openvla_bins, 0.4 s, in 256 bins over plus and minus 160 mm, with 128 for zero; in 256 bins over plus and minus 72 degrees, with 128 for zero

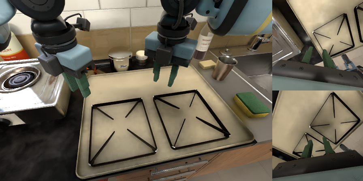R 80 -33 382, 0 71 71, 87 35 -36, 34. L -148 -4 342, 0 70 71, 86 36 -36, 34. Base. Head -12 45. Camera 1232, 0 -71 -71

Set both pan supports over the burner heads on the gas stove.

128 128 128 128 128 128 79 128 128 128 128 128 128 79 128 98 128 128 128
